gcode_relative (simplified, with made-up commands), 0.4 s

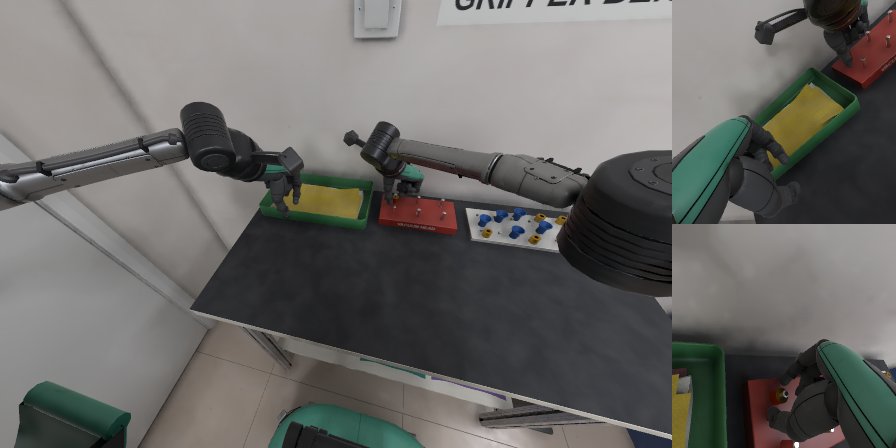R 666 -3 41, -1 -1 -100, 81 -58 0, 17, tips 15 26 124, 15 71 125, 6 43 72, -10 40 64, -22 40 58. L 493 217 129, 0 0 -100, -99 12 0, 12, tips 15 -27 124, 15 -66 126, 6 -43 74, -10 -40 66, -21 -39 60. Base. Head 14 35. Camera 173 22 446, 65 20 -73, 24 -97 -5

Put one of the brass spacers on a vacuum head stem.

T1 G91 G1 X-0.5 Y0.0 Z6.0 A0.0 B0.0 C0.0 S15.8
T1 M100 (index) 0.3 -2.5 0.0
T1 M100 (middle) 0.2 -0.3 1.3
T1 M100 (ring) 0.2 -0.1 1.4
T1 M100 (little) -0.7 0.2 1.8
T2 G91 G1 X0.0 Y0.0 Z0.0 A0.0 B0.0 C0.0 S12.3
